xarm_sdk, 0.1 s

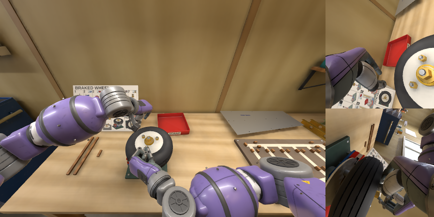R 419 64 988, 97 -5 -25, 5 100 0, 0, tips 15 44 122, 17 53 125, 7 45 63, -10 43 55. L 555 95 1029, 33 23 -92, -75 65 -11, 9, tips 15 -30 125, 15 -64 125, 6 -44 74, -10 -40 66. Base. Head 0 34. Camera 164 0 1358, 83 0 -56, 0 -100 0
right.set_servo_cartesian([419.1, 63.9, 988.4, -179.9, 75.7, 177.3])
right.set_gripper_position(0)
right.move_thumb(14.8, 44.0, 122.0)
right.move_index(16.7, 53.4, 124.8)
right.move_middle(6.9, 44.7, 62.6)
right.move_ring(-9.9, 43.0, 55.4)
left.set_servo_cartesian([555.1, 94.7, 1028.6, -173.3, 22.5, -128.1])
left.set_gripper_position(81)
left.move_thumb(14.8, -29.8, 124.5)
left.move_index(15.1, -63.9, 125.1)
left.move_middle(6.0, -43.9, 74.4)
left.move_ring(-9.9, -40.0, 66.0)
base.move(0.0, 0.0, 0.0)
head.move(0.1, 34.4)

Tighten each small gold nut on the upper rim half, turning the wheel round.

right.set_servo_cartesian([421.8, 63.0, 988.5, -180.0, 75.9, 177.2])
right.move_thumb(18.5, 66.2, 110.1)
right.move_index(21.9, 26.8, 110.6)
right.move_middle(6.8, 44.7, 63.4)
right.move_ring(-9.9, 42.3, 56.2)
left.set_servo_cartesian([555.6, 94.7, 1028.8, -173.4, 22.5, -128.1])
left.set_gripper_position(79)
left.move_thumb(14.3, -29.1, 124.4)
left.move_index(14.7, -64.3, 125.0)
left.move_middle(5.8, -44.0, 74.0)
left.move_ring(-9.9, -40.0, 66.1)
base.move(0.0, 0.2, 0.0)
